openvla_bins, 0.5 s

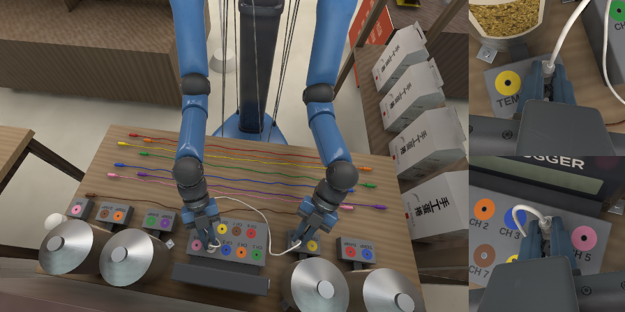R -71 246 628, 21 93 31, -96 26 -13, 13. L 190 240 639, -37 86 36, -83 -48 29, 13. Base. Camera 1541, -2 -48 -88

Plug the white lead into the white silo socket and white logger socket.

128 121 115 128 128 128 0 128 122 115 128 128 128 0 128 128 128
